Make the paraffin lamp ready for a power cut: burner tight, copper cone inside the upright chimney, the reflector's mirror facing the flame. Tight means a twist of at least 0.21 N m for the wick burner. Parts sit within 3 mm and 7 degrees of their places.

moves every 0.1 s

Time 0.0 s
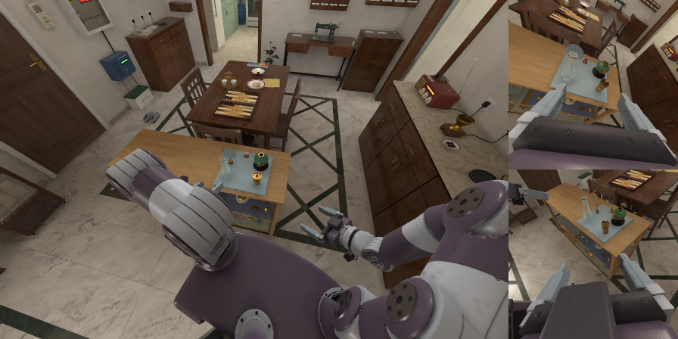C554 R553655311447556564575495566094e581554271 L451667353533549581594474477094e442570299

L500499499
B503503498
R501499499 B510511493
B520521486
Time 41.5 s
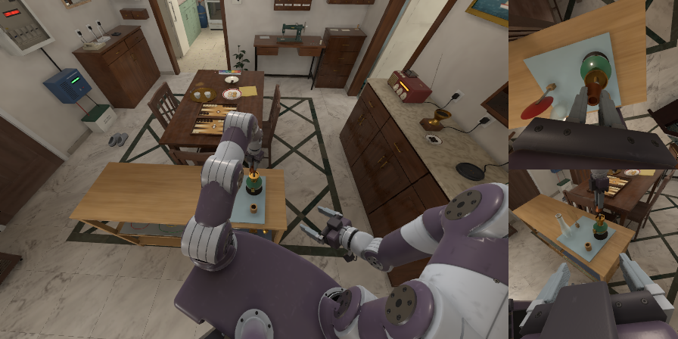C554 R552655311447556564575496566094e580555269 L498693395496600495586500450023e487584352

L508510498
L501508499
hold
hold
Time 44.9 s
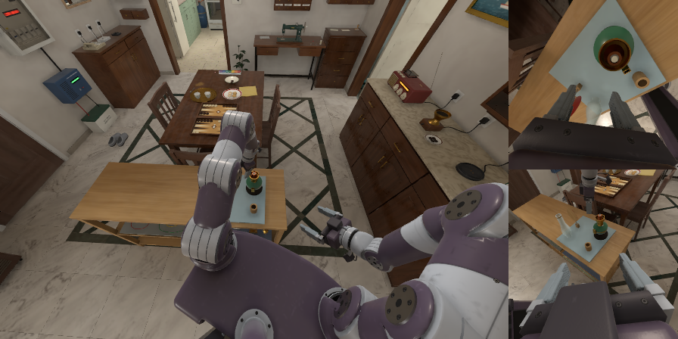C554 R552655311447556564575496566094e581555270 L481697390477597502550513414062e486583351

L478498492498517508500
L478498492498517508500
L479498493498517508500
L479499493497517508500
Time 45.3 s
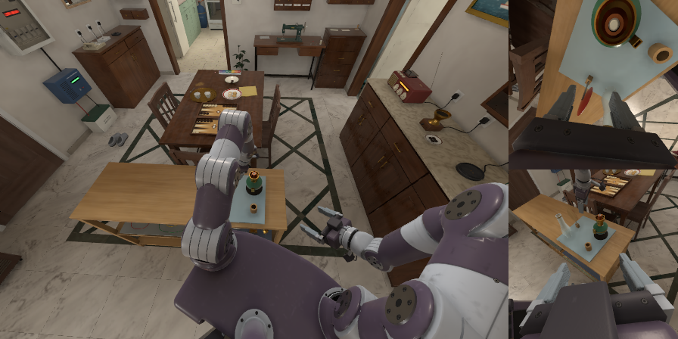C554 R552655311447556564575496566094e581555269 L472696387468594506525514404062e484581350

L479498492497516509500
L478499492496516509500
L479499493496515509500
L480503494496513508500
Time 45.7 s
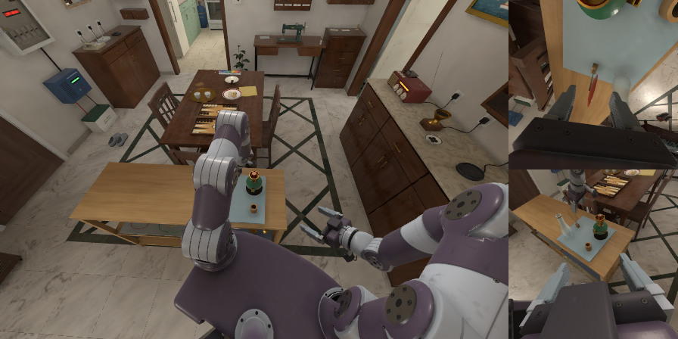C554 R553655311447556564575496566094e581555270 L463697384458590509500510401062e482581350

L481507496497510506500
L485511498498506503500
L491512500
L496507500
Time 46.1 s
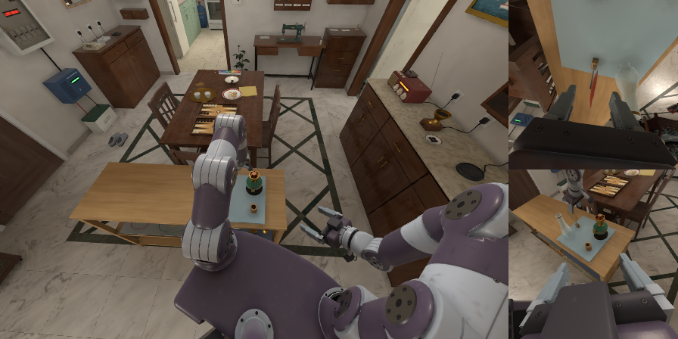C554 R553655311447556564575496566094e581555269 L458701384455589510493507401062e480585351

L499502499
hold
hold
hold
hold
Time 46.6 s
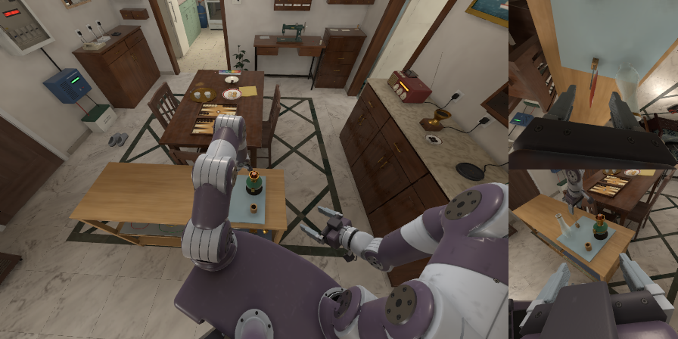C554 R553655311447556564575496566094e581555270 L458702384455589510493507401062e480586351

L495506500500500501466
L491514501
L489517501500499500500
L489517500
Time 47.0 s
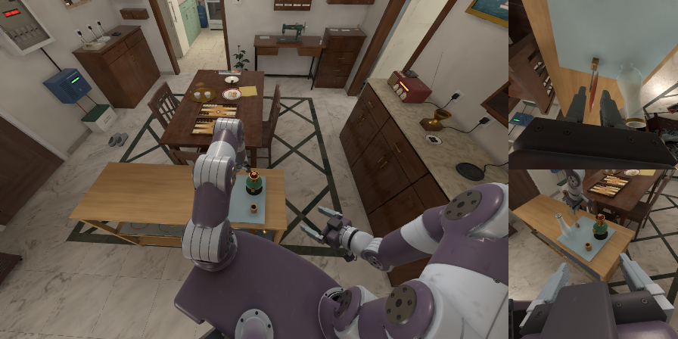C554 R553655311447556564575496566094e581555270 L455706384455589509493507400028e478591353

L490516500501499500500
L492513500
L495507500
hold
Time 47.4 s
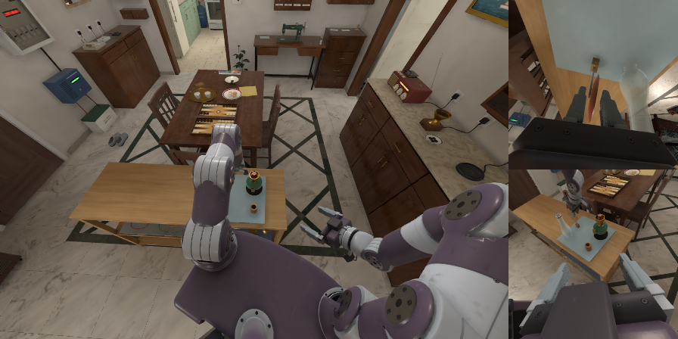C554 R553655311447556564575496566094e581555269 L451712385455589509494507400028e476596354

hold
hold
L500499498500500500472
hold
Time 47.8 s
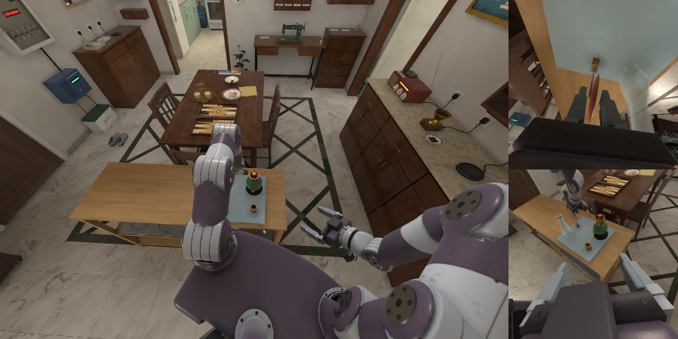C554 R553655311447556564575496566094e581555270 L451712385455589509494507400011e476596354

L500499499
hold
L500496498
L500490498
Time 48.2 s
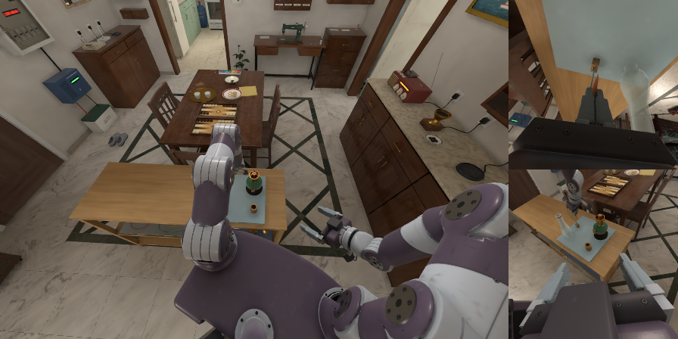C554 R553655311447556564575496566094e581555269 L451712385455589509494507400006e476596354

L500481498
L501473498
L502471498499502500500
L502472498497505499500
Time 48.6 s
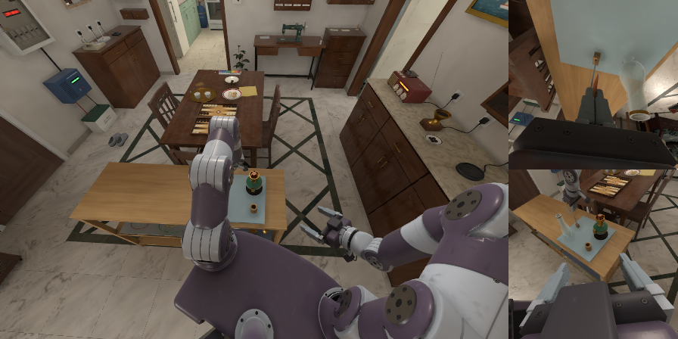C554 R552655311447556564575496566094e581555270 L452703385455589510493507401006e476588352

L504478498493511498500
L508487497490518496500
L510493496488523495500
L511494495488526494500
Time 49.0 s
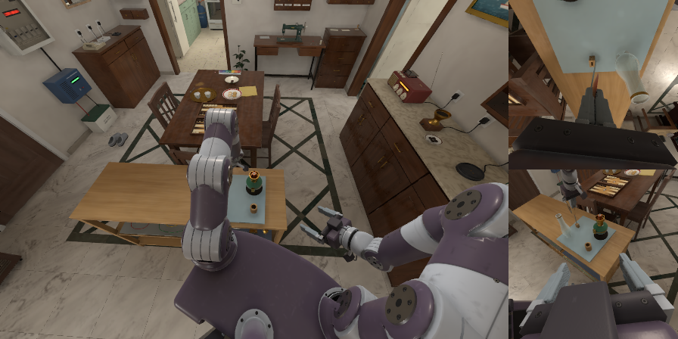C554 R553655311447556564575496566094e581555269 L455696384463593508465494407006e475580350

L511494494488527494500
L510494495489526494500
L510494495490526494500
L511494495491527493500
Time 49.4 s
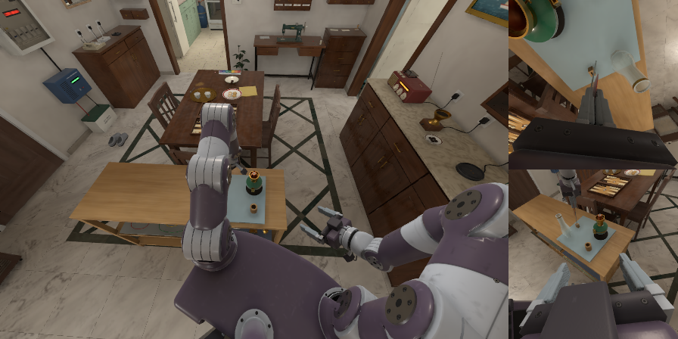C554 R553655311447556564575496566094e581555270 L460694382475597505431486429006e473576350

L511494495491528493500
L511494495492528493500
L511494494493527493500
L511494495494528493500
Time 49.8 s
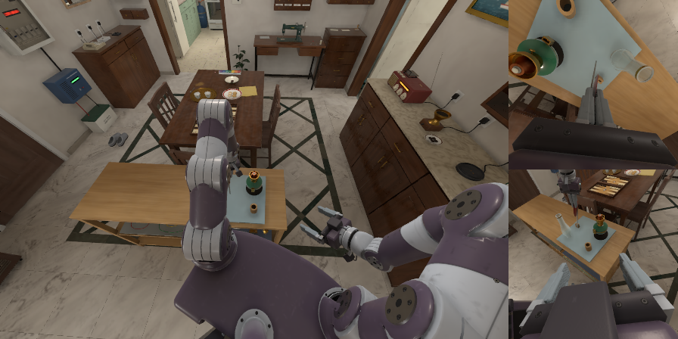C554 R553655311447556564575496566094e581555269 L465692380486599502407488464006e472572349

L511493495495528493500
L511493495496528492500
L511493495496528492500
L511494495497528492500
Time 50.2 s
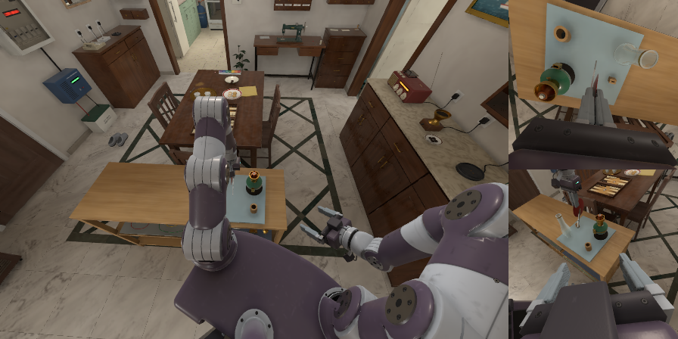C554 R553655311447556564575496566094e581555270 L469689379498600499400498505006e470570348

L511493495498529491500
L511493495499529491500
L511493494500528491500
L510493494501528491500
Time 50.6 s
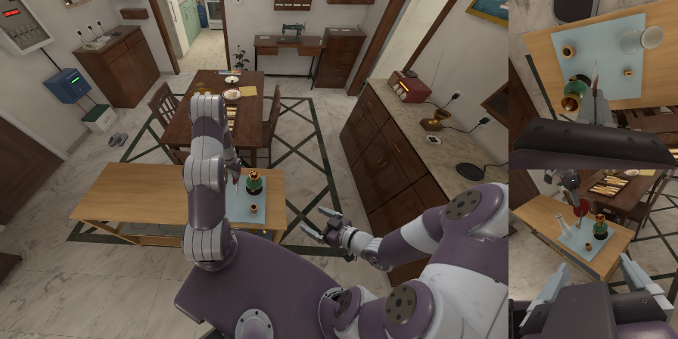C554 R553655311447556564575496566094e581555270 L474687377510599497411511544006e468568347

L510493495502528491500
L511493495502528491500
L511493495503528490500
L511492495504528490500
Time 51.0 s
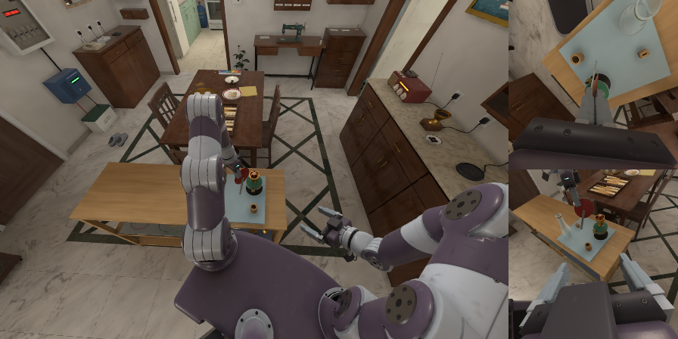C554 R553655311447556564575496566094e581555270 L479684375522597494438519576006e467567346

L511492495505527490500
L511492494506527490500
L511493494507527490500
L510493495507526490500
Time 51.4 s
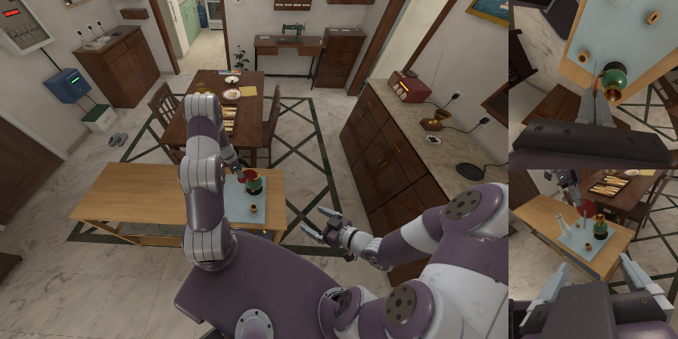C554 R553655311447556564575496566094e581555270 L483682373533594491476518595006e466566345

L510492495508526489500
L511492496508526489500
L510497502508522491500
L508504513506515493500
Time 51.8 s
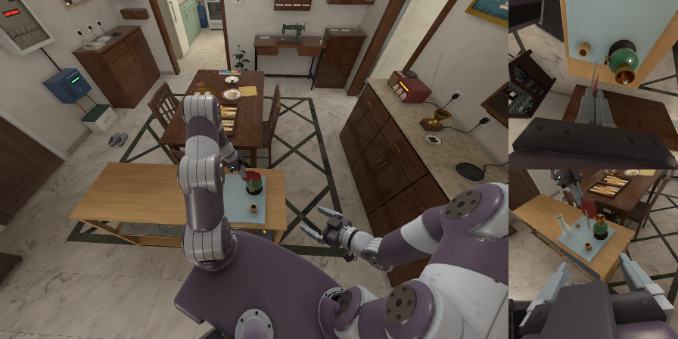C554 R553655311447556564575496566094e581555270 L488680374543590488511507599006e465567346

L506508519503508496500
L503508517
L501505510
L500501503
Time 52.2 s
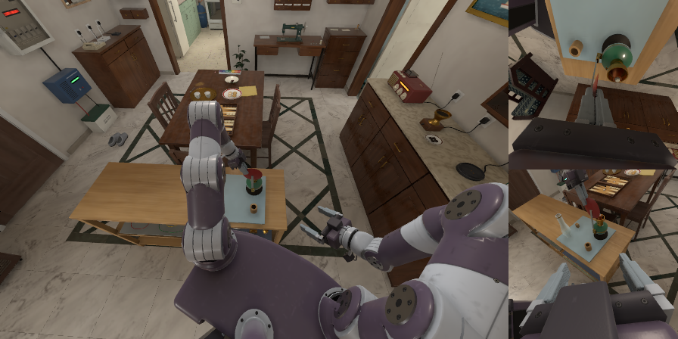C554 R553655311447556564575496566094e581555269 L489683380544589487516506599006e465574349

L500498500501500500500
hold
hold
hold
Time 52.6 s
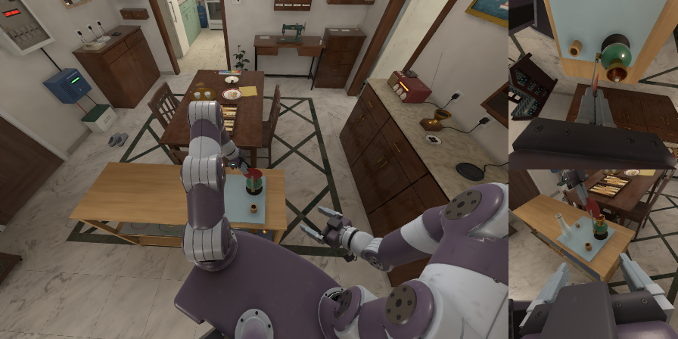C554 R553655311447556564575496566094e581555270 L489683381544589488516505599006e465574350

hold
hold
L500499498
hold
hold
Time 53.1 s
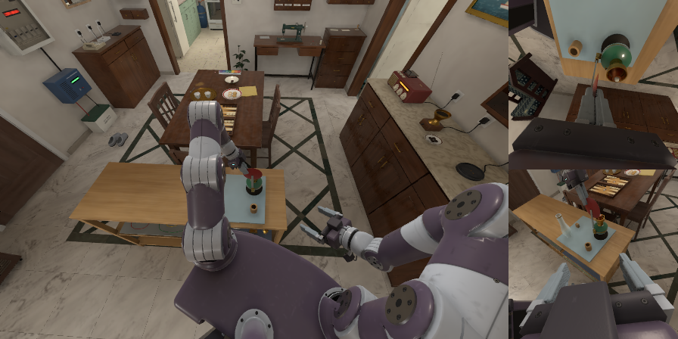C554 R553655311447556564575496566094e581555270 L489683381544589488516505599006e465574349

hold
L499501500500500499500
L499504500499501498500
L500505500
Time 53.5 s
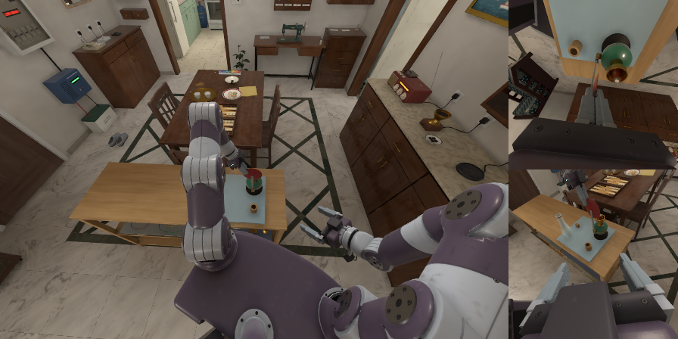C554 R553655311447556564575496566094e581555270 L488684381546588487517506598006e464575350

L501504499
L502503499
L502504498
L502505498
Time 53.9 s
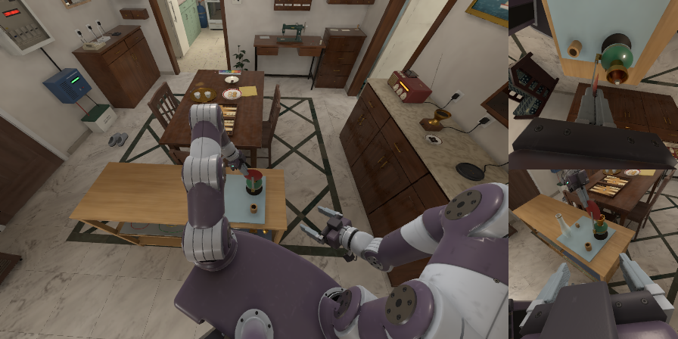C554 R553655311447556564575496566094e581555269 L489687381546588487517506598006e465577351

L501505499
hold
hold
L500499498
hold
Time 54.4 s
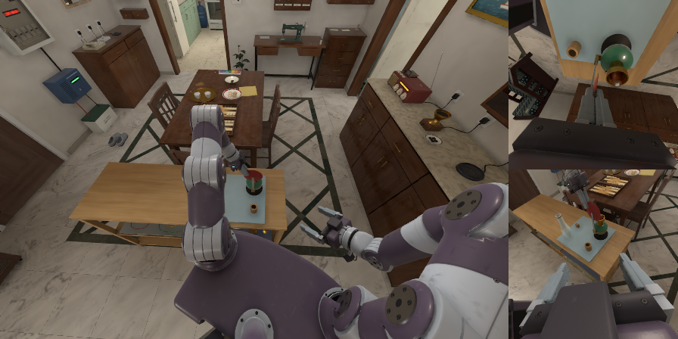C554 R553655311447556564575496566094e581555269 L489688381546588487517506598006e465578351

hold
hold
L500503499501500500508
L500507499
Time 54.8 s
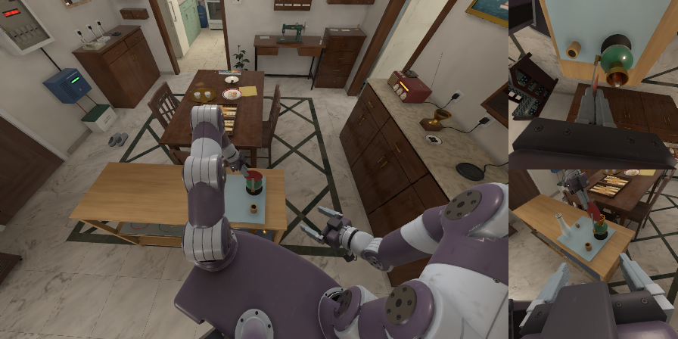C554 R553655311447556564575496566094e581555270 L489689381546588487517505598007e465579352

L500508499
L500506500501500500508
L500505500
L500504500
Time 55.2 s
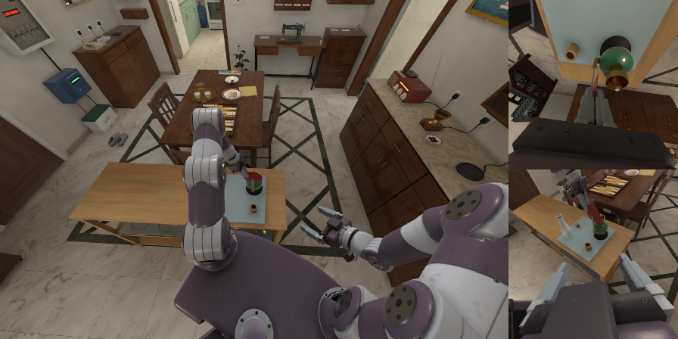C554 R553655311447556564575496566094e581555269 L489692381545588488517505598007e465581353

L500504499
L500503499
hold
hold
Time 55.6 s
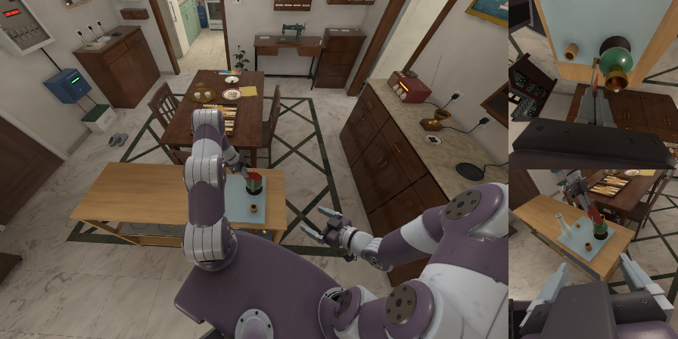C554 R553655311447556564575496566094e581555270 L489693382546588488517504598007e464582354

hold
L501503498500500501515
hold
hold
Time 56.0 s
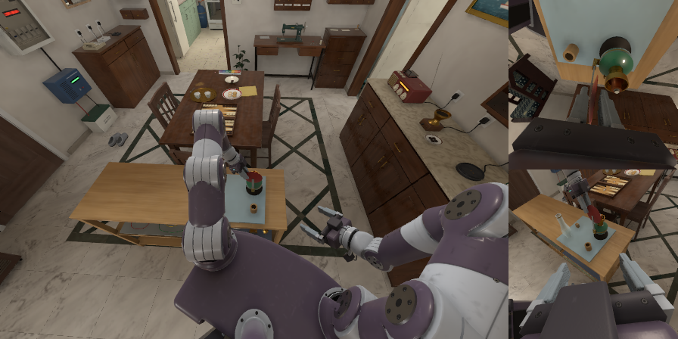C554 R553655311447556564575496566094e581555269 L489694381545588488517505598022e465583353

hold
L496491499
L491480501
L485473501501501501500
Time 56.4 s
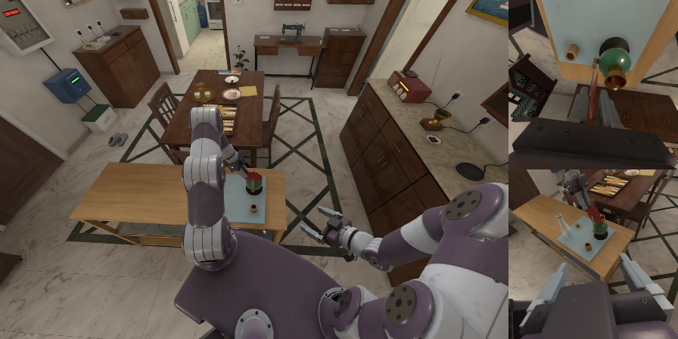C554 R553655311447556564575496566094e581555269 L487689382545588488517504598022e463580352

L480473498503503503500
L478481492506505506500
L479493487509507510500
L481502483510508513500
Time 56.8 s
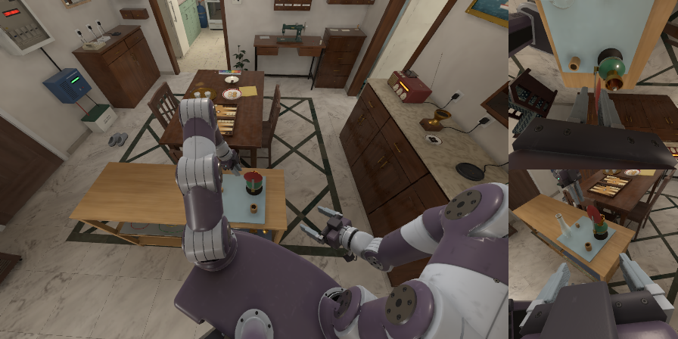C554 R553655311447556564575496566094e581555270 L478683379535594495524497597022e461570347

L481505481510509513500
L481505481510510514500
L481505481509510514500
L481504482509509515500
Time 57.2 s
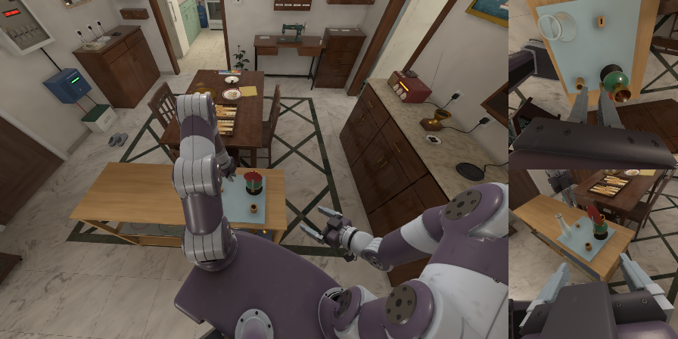C554 R553655311447556564575496566094e581555270 L470685371517599504539490592022e462565342

L480505481509509515500
L480504480508510515500
L480504480507510516500
L480505481507509516500
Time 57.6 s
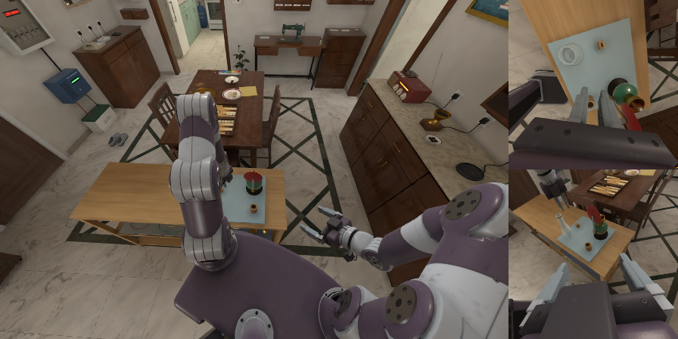C554 R553655311447556564575496566094e581555270 L461687364496599515553489584022e464563339

L480505481507509516500
L480505481506509516500
L480505481505509516500
L481507484504508515500
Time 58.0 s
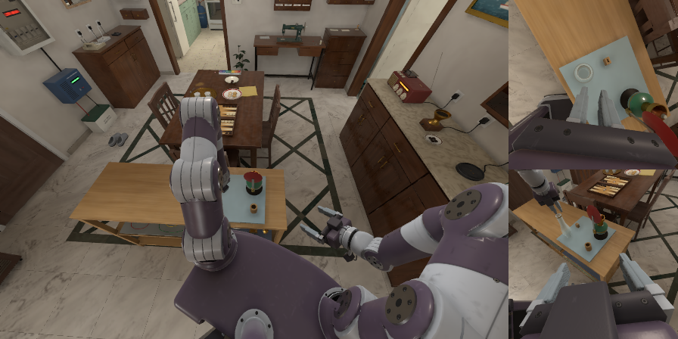C554 R553655311447556564575496566094e581555270 L453689357478594525565496575022e466565339

L483511489504507513500
L486514494503504509500
L491514499
L495511501
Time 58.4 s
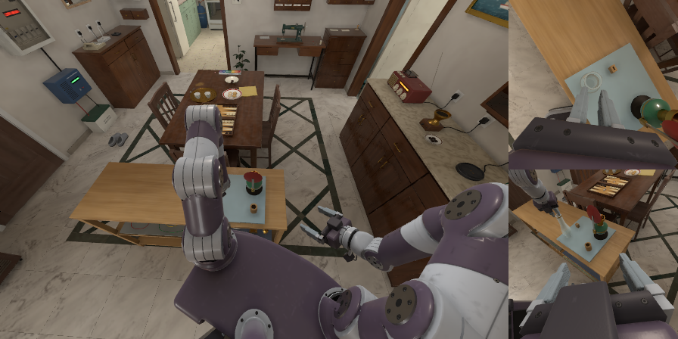C554 R553655311447556564575496566094e581555270 L448695356470591529569500572022e465573343

hold
hold
hold
hold
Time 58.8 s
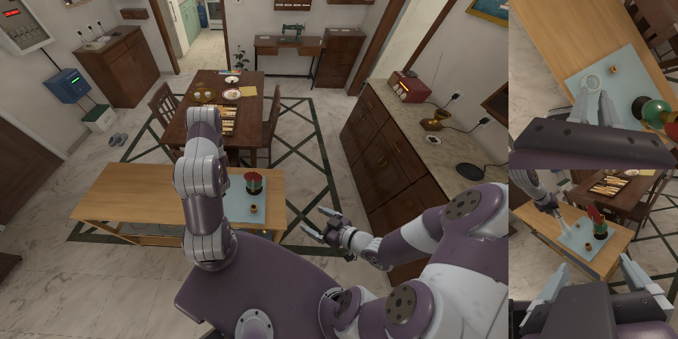C554 R553655311447556564575496566094e581555270 L448696356470591529569500572022e465574344

L497507502500501500540
L493516504500500500540
L492519505500500500532
L492518506
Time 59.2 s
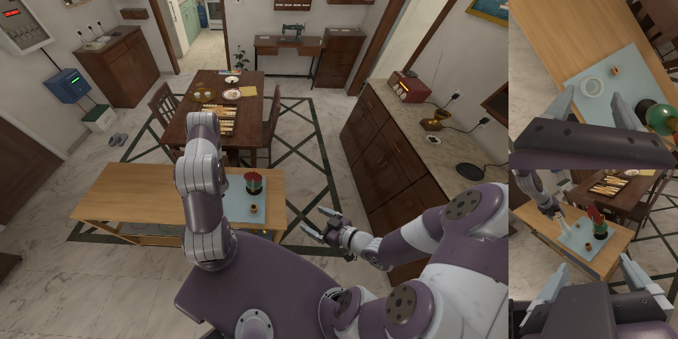C554 R553655311447556564575496566094e581555270 L445702358470591529570501572068e462580346

L493516505
L494515504
L496508502
L499502500
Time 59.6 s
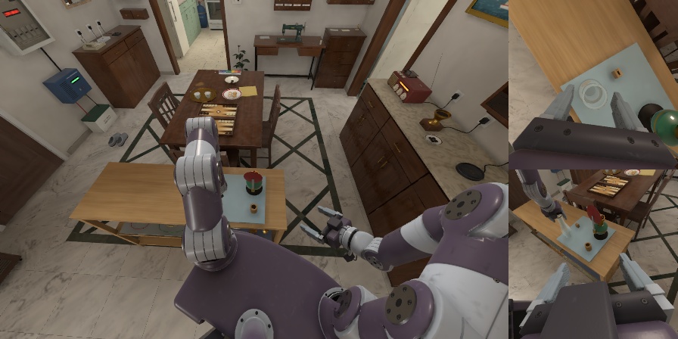C554 R553655311447556564575496566094e581555270 L443708360470591529570500572068e459586349

hold
hold
L500499498500500501460
L500499498500500500460
L500499499500500500460
